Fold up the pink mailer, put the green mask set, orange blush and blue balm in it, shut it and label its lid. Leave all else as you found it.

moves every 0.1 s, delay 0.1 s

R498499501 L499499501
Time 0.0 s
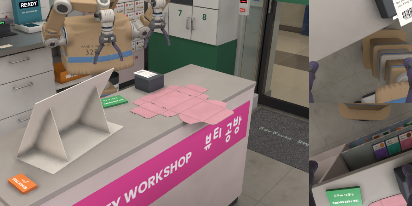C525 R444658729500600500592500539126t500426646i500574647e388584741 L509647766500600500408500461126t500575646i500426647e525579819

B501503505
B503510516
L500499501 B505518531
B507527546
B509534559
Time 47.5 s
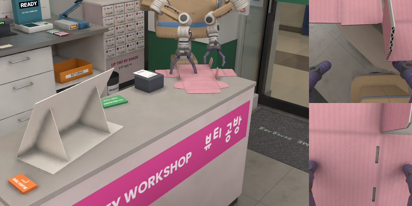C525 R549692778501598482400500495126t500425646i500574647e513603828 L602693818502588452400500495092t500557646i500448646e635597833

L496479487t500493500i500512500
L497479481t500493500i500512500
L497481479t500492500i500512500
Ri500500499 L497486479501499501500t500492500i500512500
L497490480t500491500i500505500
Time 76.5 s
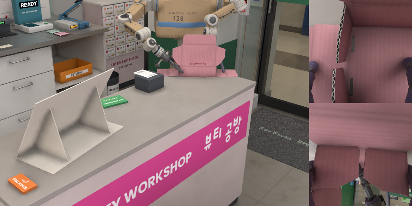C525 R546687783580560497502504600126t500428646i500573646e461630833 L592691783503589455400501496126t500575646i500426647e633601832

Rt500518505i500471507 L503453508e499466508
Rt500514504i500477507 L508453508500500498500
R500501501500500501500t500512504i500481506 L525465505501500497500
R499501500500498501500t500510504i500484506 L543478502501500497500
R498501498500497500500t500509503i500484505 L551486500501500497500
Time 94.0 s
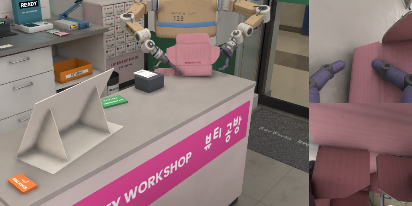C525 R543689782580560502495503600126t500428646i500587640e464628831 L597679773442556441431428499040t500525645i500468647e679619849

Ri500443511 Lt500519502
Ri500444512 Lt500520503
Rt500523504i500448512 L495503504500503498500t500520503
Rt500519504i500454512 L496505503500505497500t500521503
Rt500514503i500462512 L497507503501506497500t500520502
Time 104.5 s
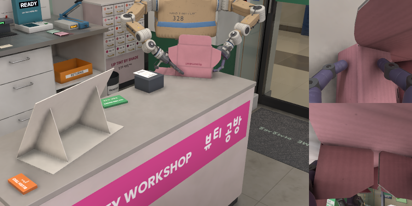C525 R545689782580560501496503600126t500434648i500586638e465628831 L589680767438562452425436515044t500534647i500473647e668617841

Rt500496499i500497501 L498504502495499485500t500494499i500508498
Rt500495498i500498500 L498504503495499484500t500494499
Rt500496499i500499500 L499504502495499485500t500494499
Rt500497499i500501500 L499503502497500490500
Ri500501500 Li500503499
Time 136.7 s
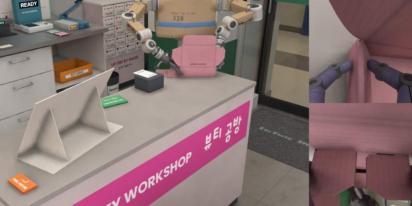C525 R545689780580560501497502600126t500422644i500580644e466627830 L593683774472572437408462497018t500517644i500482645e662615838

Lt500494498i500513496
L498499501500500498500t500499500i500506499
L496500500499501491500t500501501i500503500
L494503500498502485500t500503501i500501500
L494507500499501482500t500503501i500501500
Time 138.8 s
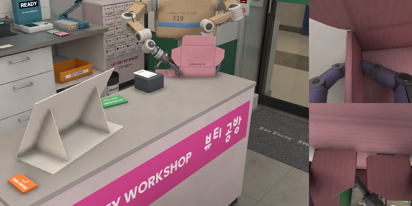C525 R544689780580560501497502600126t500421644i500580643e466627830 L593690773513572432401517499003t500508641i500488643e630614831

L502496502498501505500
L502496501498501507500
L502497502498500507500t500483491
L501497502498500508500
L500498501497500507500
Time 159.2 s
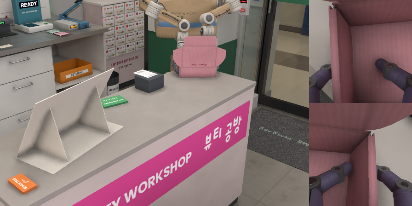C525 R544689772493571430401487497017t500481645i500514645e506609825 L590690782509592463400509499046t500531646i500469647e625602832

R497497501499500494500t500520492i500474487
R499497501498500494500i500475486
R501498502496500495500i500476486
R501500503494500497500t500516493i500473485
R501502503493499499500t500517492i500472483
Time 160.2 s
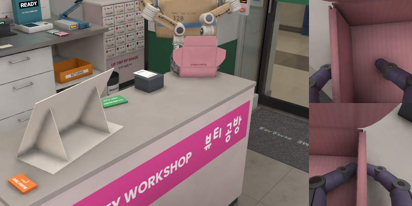C525 R543690772500560420400497497003t500489643i500508644e500613825 L590690782509592463400509499046t500531646i500469647e625602832

hold
Li500504500
hold
hold
hold
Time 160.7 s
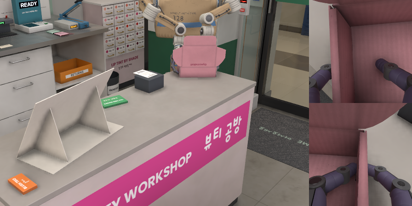C525 R543690772498561421400494497003t500489643i500508644e501613825 L590690782509592463400509499046t500531645i500469647e625602832

R501507502501500502500t500515493i500475487 Lt500506502
Rt500504498i500492497 Li500503499
R502508502500500502500t500499500i500501500
R502509502t500496500i500503500
Ri500502500
R501507502t500497500
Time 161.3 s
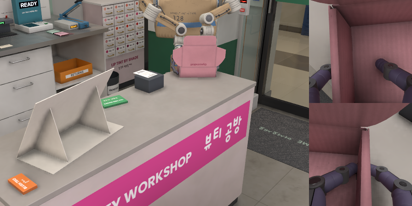C525 R543691772498562422400492497007t500488643i500512645e502613825 L590690782509592463400509499046t500531645i500469647e625602832

R501507501t500500501
Rt500500501
R500507501i500499499
R500507501497501502500
Lt500506502
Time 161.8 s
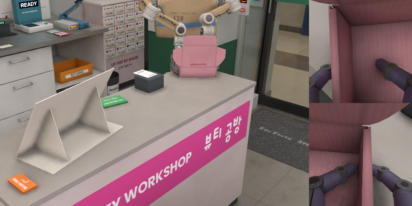C525 R544692772498564423400492496010t500487643i500514644e502613825 L590690782509592463400509499046t500531646i500469647e625602832

Ri500498499
R500506501t500493501i500505500
R500500501500502499500t500481502i500516501
R500492502503502497500t500477503i500519502
R500481503507502498500t500477503i500514502
R499473505512502500500t500493501i500506501
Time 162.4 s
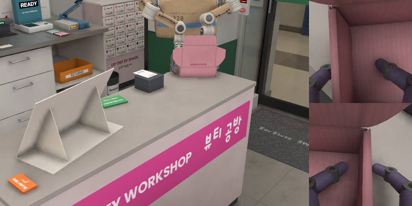C525 R544690772499567426400495497043t500468646i500528646e500611825 L590690782509592463400509499045t500531646i500469647e625602832

R500468509516501501500t500502500e498469502 Lt500507502
R499467512518501501500t500506500e498463505
R494469512518501501500e496462507
R488473510516501501500e495468507
R485484508514501500500 Li500504500
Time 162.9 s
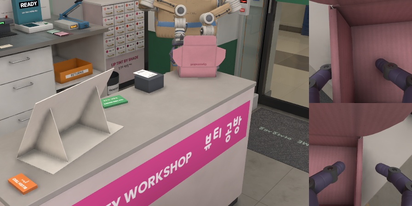C525 R542674778497586449400495497046t500468646i500531646e498594826 L590690782509592463400509499046t500531646i500469646e625602832

R484494506513501500500
R488503504509500500500
R494507503506500500500e500500500
R497509502e504500500
R498509501e504503499 Li500504499
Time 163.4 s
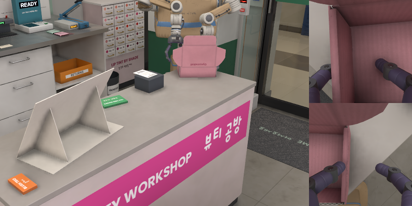C525 R536674780497594465400495497046t500469646i500531646e494590827 L590690782509592463400509499045t500531646i500469647e625602832

R499509501
R499507501
R498507501 L500506502
Rt500498501
R497506501501500502500t500497501
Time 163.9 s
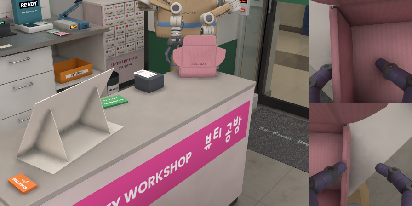C525 R536676780498594465400497497044t500470645i500531646e494590827 L590690782509592462400509499045t500531646i500469647e625602832

hold
Li500503499
Rt500497502
R498504502t500502501i500495500 L500505502t500498501i500502499
R501498502500500502500t500503501 L502502503501499498500t500496500i500501500
R504492502499500502500t500504501 L505499503500498498500t500495500i500501500
R510492502498500501500t500504500i500496500 L507495503499499500500t500494500i500501500
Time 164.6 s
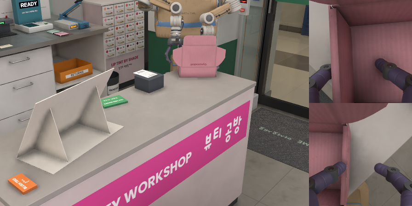C525 R536676780497594465400496497040t500471646i500527646e495590828 L590690782509592463400509498045t500530646i500468647e626602832

R515497503498500499500t500505500i500496500 L507491503498500502500i500499500
R512505503497500498500t500505500i500496500 L506489503498500503500t500495500i500499500
R508511502497500498500t500505500i500496500 L505489502498500504500t500494500
R504515502497500498500t500505500i500496500 L503490502498500504500
R503516502497500498500t500505500i500496500 L503492502497500504500t500495500
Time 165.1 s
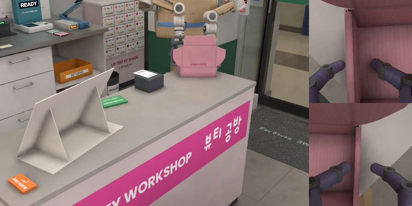C525 R542677781499592462400498497028t500478646i500523646e497591827 L593687782505592460400504497037t500522646i500468647e632599832

R501512502497500498500t500505500i500496500 L504494502498500504500t500495500
R500509502498500499500t500505500i500496500 L504496502t500495500
R500505502t500505500i500496500 L502498501500500501500t500495500
R500502501499500500500t500505500i500496500 Lt500495500
Rt500505500i500496500 L500499501t500495500
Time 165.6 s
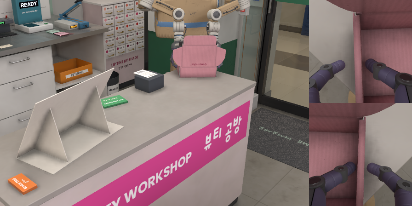C525 R543684781501591458400500497015t500485646i500517646e497596826 L595684783500591458400499497030t500514646i500468647e638598833

Rt500505500i500496500 Lt500495500
Rt500501500i500499500 Lt500495500
Rt500503498i500495498 Lt500497498i500504499
Rt500507496i500489495 Lt500494496i500511498
Rt500511495i500486494 Lt500491494i500516496
Ri500488495 Lt500490495i500514496
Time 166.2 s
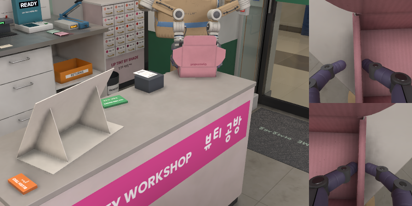C525 R543684781501591458400500497006t500489646i500512645e497596826 L594684783500591458400499497021t500509646i500472646e638598833

Lt500490496i500511497
Rt500511495 Lt500491497
L501498501t500491497i500506499
R498496501 L501495501t500490497
R499492501 L501493502i500507498
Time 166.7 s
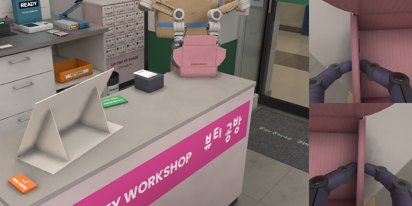C525 R543684781501591458400500497005t500489646i500510645e497596826 L594684783500591458400499497005t500505644i500483644e638598833

R499491502 L501492502
R500492502 L501493501i500508498
L501495501
R499497500
Li500509497
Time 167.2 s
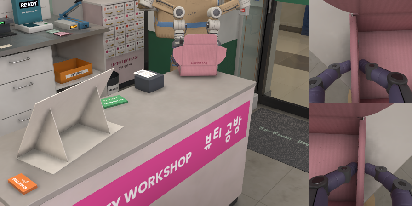C525 R543681781501591458400500497004t500489645i500510645e497594826 L594681783500591458400499497005t500503645i500482644e638596833

hold
B500499501
B500494506
B501486515
B501476524
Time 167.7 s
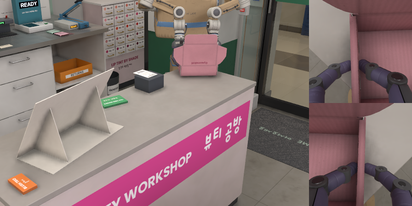C525 R544681780502591458400500496004t500489645i500510645e497594826 L594681783500591458400498496005t500503645i500482644e638596834

L499499501 B502467532
B503459541
B504453549
B504447555
B505441559
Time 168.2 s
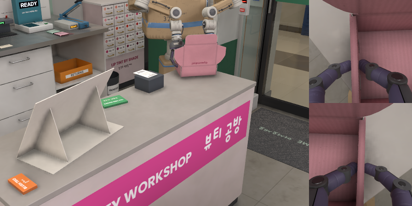C525 R541681776508591459402500481004t500489645i500510645e489594815 L591681786507591458402499481005t500504645i500482644e628596842

B506435565
B506434567
B507432570
B507432569
B506432568
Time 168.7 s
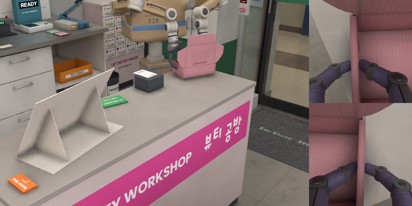C525 R540681768518591462410500457004t500489645i500510645e480594793 L585681790517591461410499457005t500504645i500482644e608596853

B506433567
B506437564
R498498500 B505443559
B504448553
B504453547
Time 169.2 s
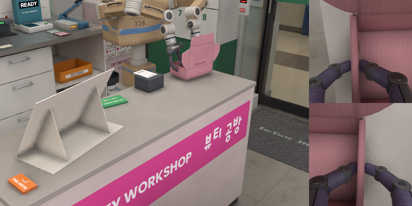C525 R540681759527591468423500436004t500489645i500510645e476594769 L579682792526591467423499437005t500504645i500482644e585596859

B503460540
B502469532
B501479522
B501487513
hold
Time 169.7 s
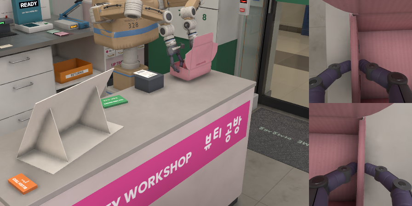C525 R541681755531591471431500427004t500489645i500510645e477594756 L576682792530591470431499428005t500504645i500482644e572596860

hold
hold
hold
hold
R499502500 L499502501
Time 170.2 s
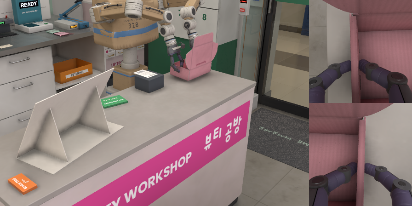C525 R542681755531591471432500427004t500489645i500510645e477594755 L576682793530591470431499427005t500504645i500482644e571596860

R499506501 L499505501
R499506501 L499506501
R499504500 L499504501
R498502500 L499501501
R498500501
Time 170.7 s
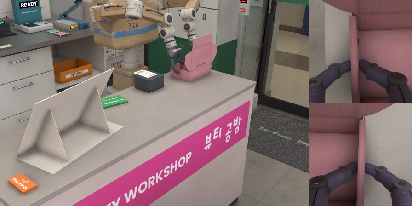C525 R542684755531591471431500427004t500489645i500511645e477596755 L576684793530591470431499427005t500503645i500482644e571598859

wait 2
Rt500506498i500494498 Lt500495498i500504499
Rt500499500i500499500 Lt500501500i500501500
Rt500498500i500502500 Lt500502500i500498500
Rt500496500i500504500 Lt500504500i500496500
Rt500489500i500512500 Lt500517500i500488501
Rt500474500i500524501 Lt500529499i500479501
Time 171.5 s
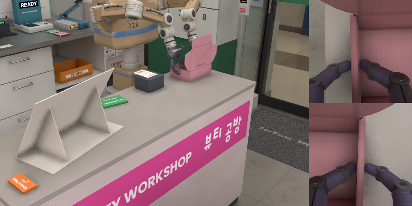C525 R542684755531591471431500427011t500486646i500513645e477596755 L576684793530591470431499427011t500507645i500479645e572598859

Rt500467500i500533501 Lt500526500i500484501
Rt500463500i500539501 Lt500515500i500493501
Rt500464500i500541500 Li500501501
Ri500528500
Rt500486500i500518499 Li500502500
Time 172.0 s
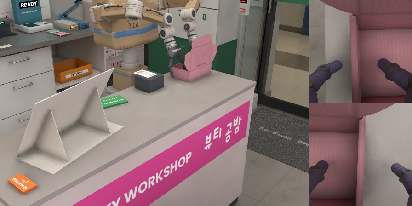C525 R542684755531591471431500427110t500436647i500563648e477596755 L576684793530591470431499427054t500535646i500464647e572598859

Rt500493500
Rt500495499
Rt500497499
Rt500500499
Rt500501500
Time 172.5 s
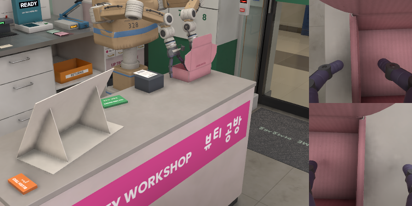C525 R542684756531591471431500427126t500425646i500574647e477596755 L576684793530591470431499427052t500535646i500466647e572598859

hold
hold
R498490501 L499491501
R497474502 L498476502
R491463500 L496464507
R481462496500501500500 L494459513
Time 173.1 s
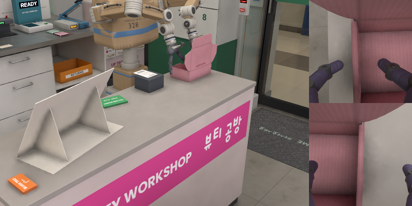C525 R541677756531591471431500427126t500426646i500574647e476593755 L576678793530591470431499427052t500535646i500466647e571595860

R476472491500502500500 L495466519501500501500
R475485485500502500500 L498478523502500502500
R478495482500502500500 L502488524503499502500e504484517
R478497481 L503490524503499502500e503483518
R477497482499502500500 L502489525502500502500e504486519
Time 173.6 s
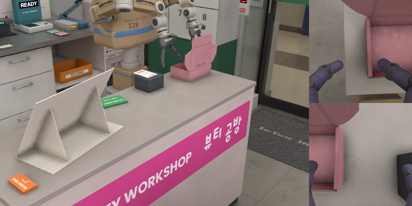C525 R529667748531590470429501429126t500426646i500574647e465585747 L575665804528592472432499427052t500535646i500466647e574584869

R477497482499502500500 L502489526502500502500e504486521
R477497482500502500500 L503489526503499502500e503487520
R477498482500502500500 L503490526503499502500e504491520
R478498482499502500500 L503490525502499502500
R477498482499502500500 L503490526502500502500
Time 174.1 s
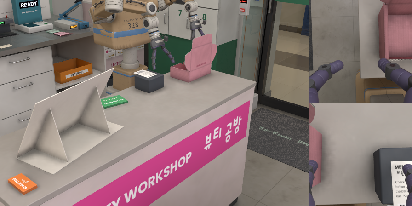C525 R517666738530590468427501432126t500426646i500574647e452584740 L577660818525594476432499426052t500535646i500466647e576576881

R478498482500502500500 L502490525503500502500
R477498482500502500500 L502490525503499502500
R477499482500502500500 L503490525502499502500e498490521
R478499482499502500500 L503489525502500502500e497488523
R478498482499502500500 L502489526503500502500e499493522
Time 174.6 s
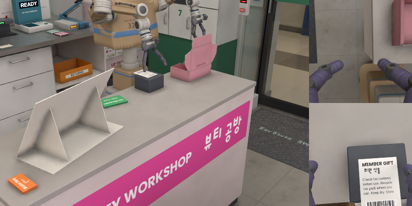C525 R505666727530590467425501434126t500426646i500574647e439586734 L579655831522595480433499426052t500535646i500466647e577573894

R477498482500502500500 L502490526e500497521
R477499482500502500500 L502492520502499501500
R478499482499502500500 L501496510
R478499482499503500500
R477499481e477504499
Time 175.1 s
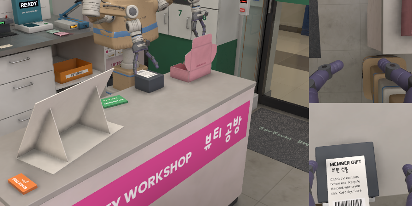C525 R493666717529589465422500437126t500426646i500574647e425588731 L580652841520596483433500425052t500535646i500466647e577571904

R477499482500502500500e478504500
R478499483499502500500 L499498501
R478499482499502500500
R478500482500502500500
R478500483500502500500
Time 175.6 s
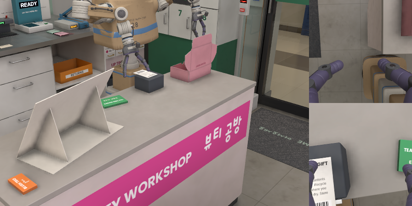C525 R481667706527589464420500440126t500426646i500574647e411592731 L580652841520597483434500425052t500535646i500466647e577570904

R478499482499502500500
R478499482499502500500
R478499483499502500500
R478499483499502500500
R478500482499502500500
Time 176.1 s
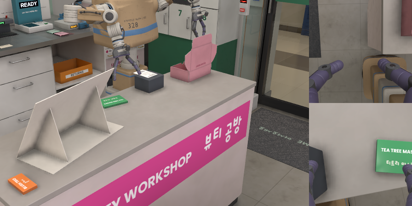C525 R469667696526589462418500443126t500426646i500574647e400597732 L580652840520597483434500425052t500535646i500466647e577571904

R479500483500502500500
R478499483500503500500
R478499483
R479500483499502500500
R478499482499502500500
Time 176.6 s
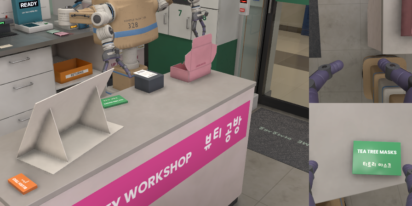C525 R457668685525589462416500446126t500426646i500574647e392601735 L580651840520597483434500425052t500535646i500466647e577571904

R478499483499502500500
R483499487499502500500
hold
R499498500
hold
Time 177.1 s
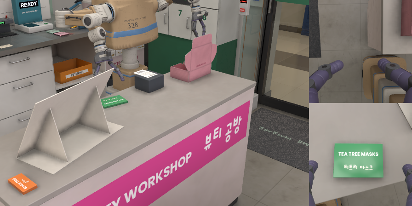C525 R449668678524588460414500448126t500426646i500574647e388604736 L579651840520597483434500425052t500535646i500466647e577571904

hold
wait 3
R501497502
hold
R500498501
hold
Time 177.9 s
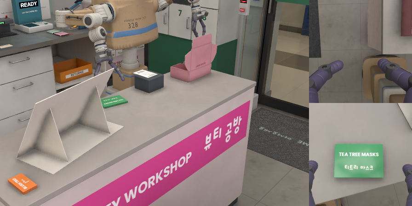C525 R449668678524588460414500448126t500426646i500574647e389604736 L580651840520597483434500425052t500535646i500466647e577571904

hold
R500498502t500495498i500504498
Rt500486492i500514492
Rt500478485i500523486
Rt500478483i500524484
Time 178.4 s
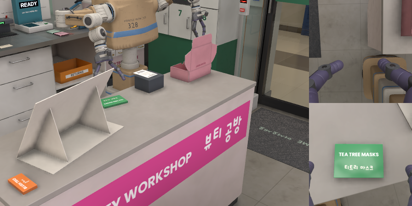C525 R449668678524588460414500448126t500417642i500581643e389604736 L580651840520597483434500425052t500535646i500466647e577571904

Rt500485487i500517487
hold
hold
hold
R502514499500499500500t500506505i500493504
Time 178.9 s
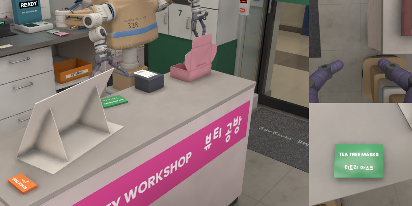C525 R449668678524588460414500448126t500398626i500601630e389604736 L580651840520597483434500425052t500535646i500466647e577571904

R504530496t500512510i500487508
R505535495499499499500t500512510i500487509
R505533496499498499500t500512510i500488508
R502526498t500511508i500494504
R500521500t500506504i500493504
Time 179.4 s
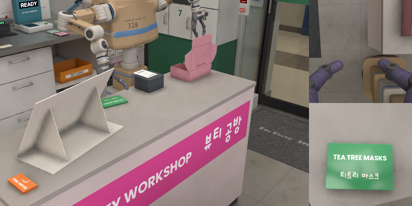C525 R452684676525588461416500446126t500413638i500586639e391607735 L580652840520597483434500425052t500535646i500466647e577571903

R500517501t500502501i500497502
R500515502t500502501i500494503
R500508502i500497502
Rt500503501i500495502
Rt500501501i500500501
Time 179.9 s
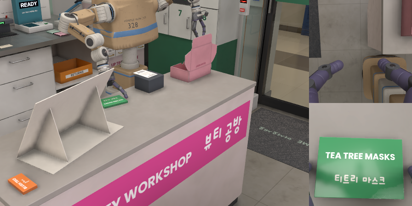C525 R452692675526588460416500446126t500419642i500580643e393609734 L580651840520597483434500425052t500535646i500466647e577571904

Rt500503501i500496502
Rt500503502i500498502
Rt500504503i500495503
Rt500503502i500496502
Rt500504502i500495502
Rt500504501i500495501
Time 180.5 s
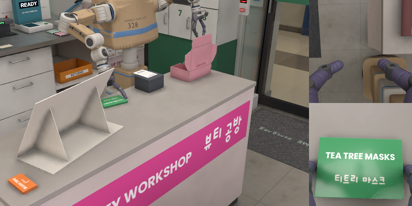C525 R452692675526588460416500446126t500424645i500575646e393609734 L580651840520597483434500425052t500535646i500466647e577571904

Rt500504501
Rt500504500i500494500
Rt500505500i500494500
Rt500502501i500496502
Rt500505503i500491504
Rt500507503i500488504
Ri500488504
